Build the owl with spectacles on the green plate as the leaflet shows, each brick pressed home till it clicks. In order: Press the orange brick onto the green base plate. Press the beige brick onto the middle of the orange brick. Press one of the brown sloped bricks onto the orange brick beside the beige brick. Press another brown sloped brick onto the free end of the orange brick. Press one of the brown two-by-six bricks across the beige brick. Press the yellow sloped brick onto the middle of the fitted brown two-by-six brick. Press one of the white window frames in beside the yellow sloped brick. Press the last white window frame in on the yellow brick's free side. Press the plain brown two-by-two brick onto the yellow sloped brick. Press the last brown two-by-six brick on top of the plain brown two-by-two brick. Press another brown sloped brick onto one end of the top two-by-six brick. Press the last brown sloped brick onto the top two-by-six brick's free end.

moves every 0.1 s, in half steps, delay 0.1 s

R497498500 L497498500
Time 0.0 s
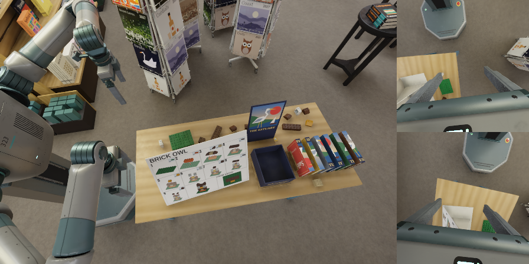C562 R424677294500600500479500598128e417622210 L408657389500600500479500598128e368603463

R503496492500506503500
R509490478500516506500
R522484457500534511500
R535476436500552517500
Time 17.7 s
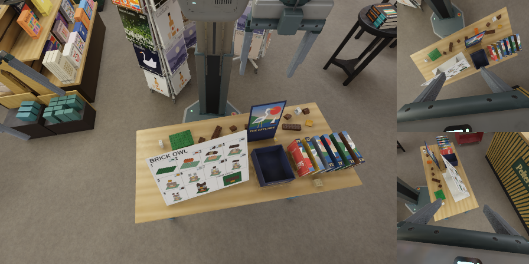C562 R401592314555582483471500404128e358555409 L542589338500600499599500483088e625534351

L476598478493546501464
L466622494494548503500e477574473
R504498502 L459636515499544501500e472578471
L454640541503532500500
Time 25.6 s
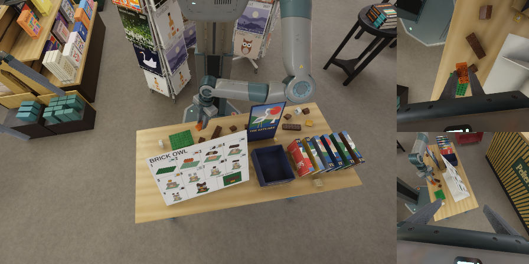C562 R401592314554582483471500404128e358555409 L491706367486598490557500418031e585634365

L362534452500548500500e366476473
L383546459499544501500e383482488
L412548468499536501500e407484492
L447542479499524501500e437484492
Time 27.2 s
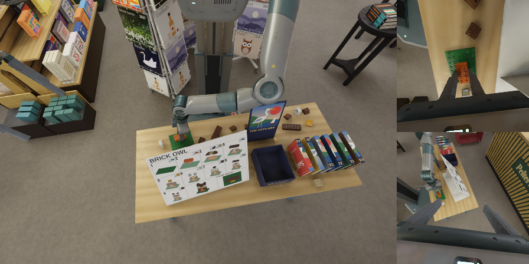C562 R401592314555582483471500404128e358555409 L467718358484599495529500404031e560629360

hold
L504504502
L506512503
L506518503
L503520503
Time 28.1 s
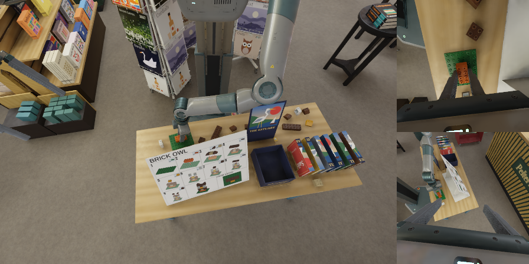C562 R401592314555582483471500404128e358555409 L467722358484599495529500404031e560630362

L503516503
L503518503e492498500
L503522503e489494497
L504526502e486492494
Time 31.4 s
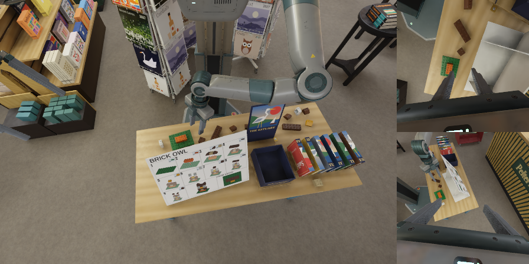C562 R401592314555582483471500404128e358555409 L500676349489599489574501433053e592609348

L649410471504410496500
L650422475504402496500
L648432478504398499500
L642446480504394499500
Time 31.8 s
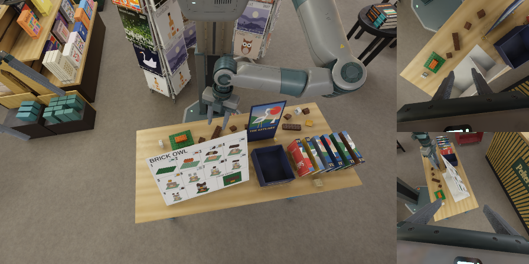C562 R401592314555582483471500404128e358555409 L520664345495599487596501471053e610603351

L636458483504394499500
L632468484504394499500e593466533
L628476483504394499500e593464536
L625482480503394500500
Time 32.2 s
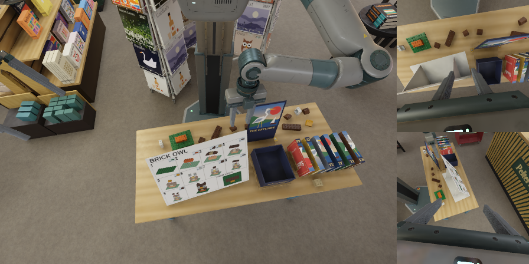C562 R401592314555582483471500404128e358555409 L542657342503599489595501530053e626599357

L625488477504394502500
L629492470503394503500
L635494462503394503500
L638494453503396503500
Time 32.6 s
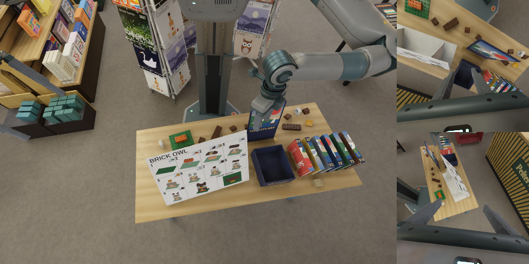C562 R401592314555582483471500404128e358555409 L565655336507600495555500583053e641595366

L644496445501396504500
L644502437500396503500
L646508430500396503500
L642516425498396504500
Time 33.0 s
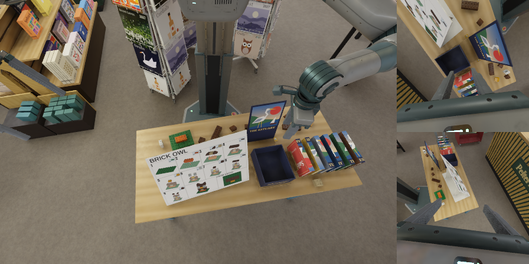C562 R401592314555582483471500404128e358555409 L588656326506600501499499600053e653591376

L637522424497394503500
L629532426497394503500
L622542428496396501500
L610554430496396501500
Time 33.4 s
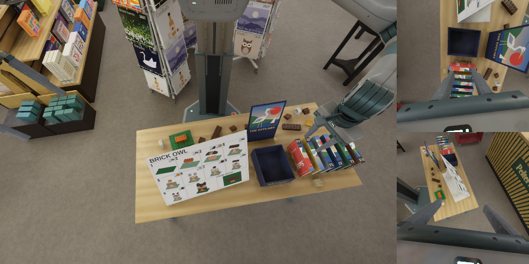C562 R401592314554582483471500404128e358555409 L610660314503600503443499582053e657590382

L599566433496396501500
L589584437494396500500
L582604441496396498500
L572626448496404498500
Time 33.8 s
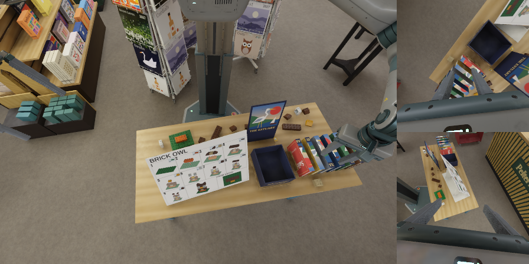C562 R401592314554582483471500404128e358555409 L626673303500600503407499536053e655594381

L559644455496414498500
L545656466496432498500
L532662475494450497500
L517648486496468498500
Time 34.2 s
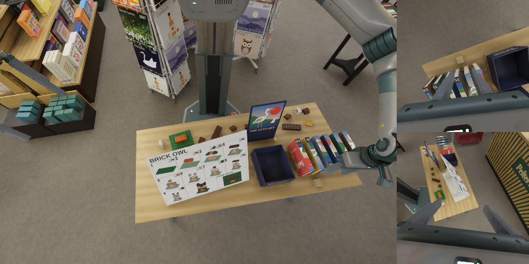C562 R401592314554582483471500404128e358555409 L635697296499600502400499493053e646605377

L509622495497482497500
L500584497
L497548500
hold
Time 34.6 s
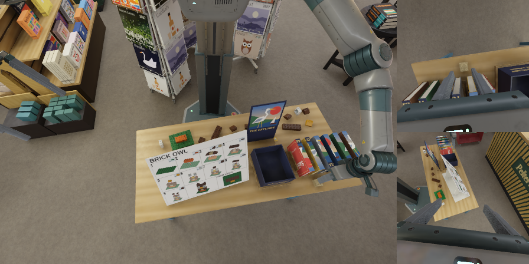C562 R401592314554582483471500404128e358555409 L636713295499600501401500485053e637613374

hold
hold
hold
hold
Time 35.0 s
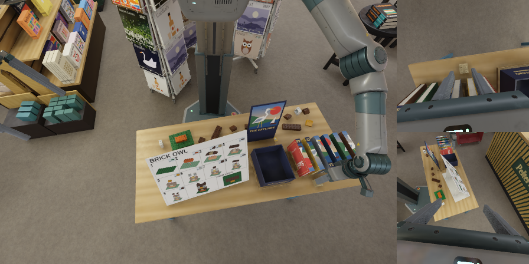C562 R401592314554582483471500404128e358555409 L636714295500600501401500485053e637613374

hold
L497496503
hold
L497498503
hold
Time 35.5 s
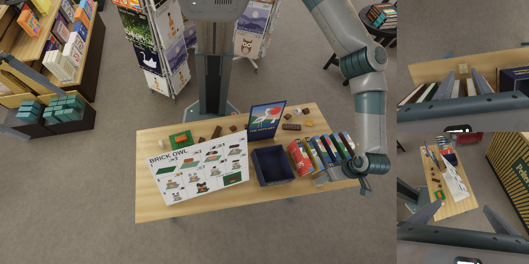C562 R401592314554582483471500404128e358555409 L635714295500600501401500485053e637613374

hold
L499510501
L499526501500502500500
L497544503500504500500
L497554503
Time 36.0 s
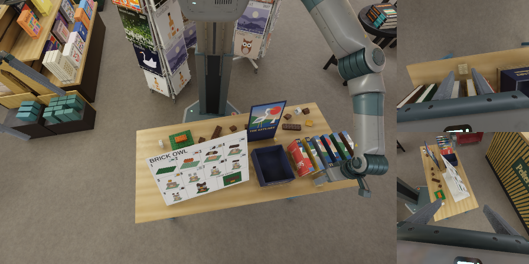C562 R401592314554582483471500404128e358555409 L635718295500600501401500486053e634615372

L498554504
L499546501
L500528503
hold
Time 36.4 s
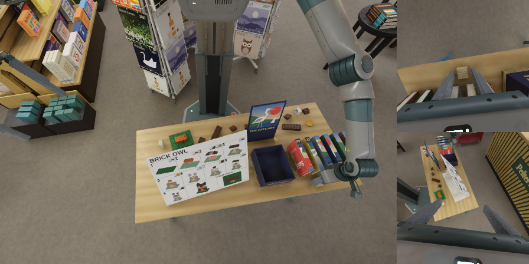C562 R401592314554582483471500404128e358555409 L635726295500600501401500487053e628618370

L500502503
hold
hold
L500498503
L500498503500500500460
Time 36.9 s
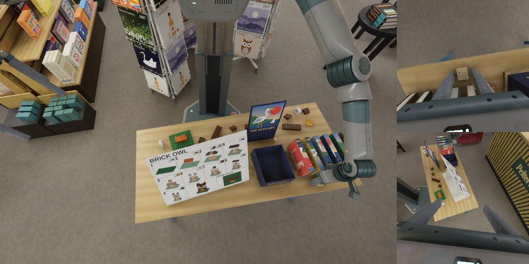C562 R401592314554582483471500404128e358555409 L635727295500600501401500487053e627619370

L500498503499500501460
L500498503499500501468
hold
hold
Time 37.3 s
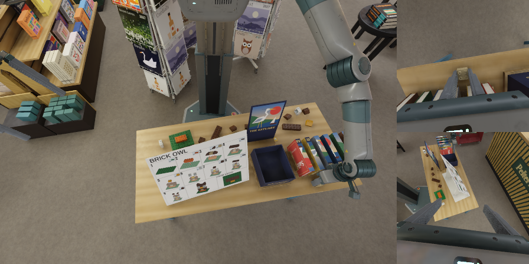C562 R401592314554582483471500404128e358555409 L635727295500600500401500487031e627619370

hold
L500488503
L499470501500502500500
L492444494500516500500
L478418480500540500500
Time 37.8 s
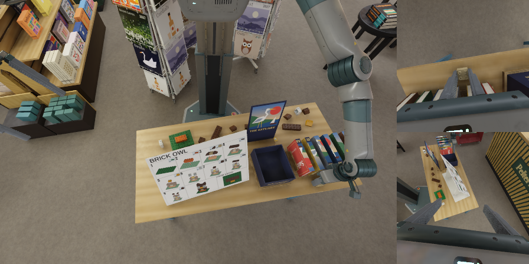C562 R401592314554582483471500404128e358555409 L635725295500600500401500488031e631617371

L461402471500566500500
L447396468500588500500
L437398475500598500500
L431400486500604500500
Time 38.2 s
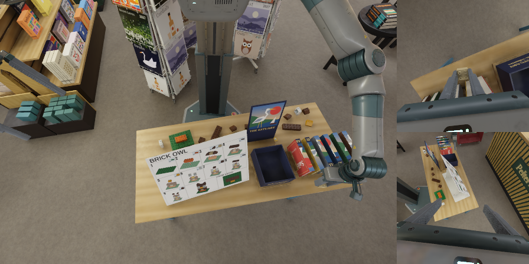C562 R401592314554582483471500404128e358555409 L628710290500600500403500524031e635610370

L422404503501604501500
L415410524501606501500
L407414548501604501500
L398420570501604501500
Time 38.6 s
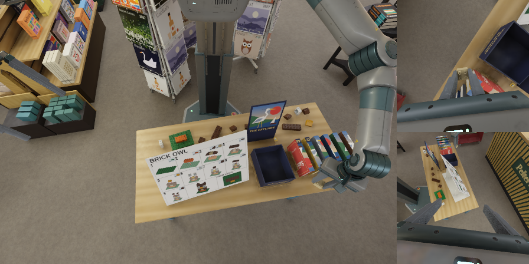C562 R401592314555582483471500404128e358555409 L616695290501600499433501575031e641603370

L391424588501602501500
L389430604501600501500
L387438614501596501500
L384444619504592502500
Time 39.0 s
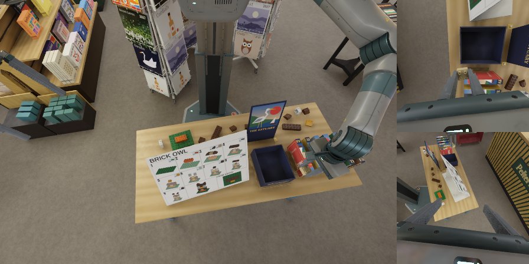C562 R401592314555582483471500404128e358555409 L598682304500600499485501599031e647599374

L384450622504588502500
L383454623504586502500
L380458623503586503500
L379460622503586503500
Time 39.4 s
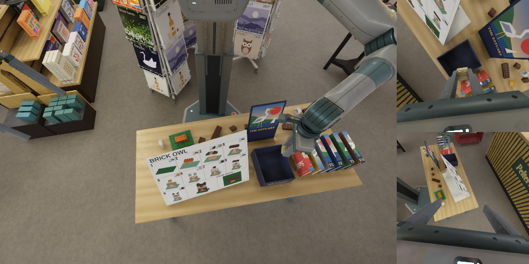C562 R401592314555582483471500404128e358555409 L579674323500600499535501594031e647598374

L374464620501586501500
L370470616503588500500
L365478610503590500500
L361486603503592500500
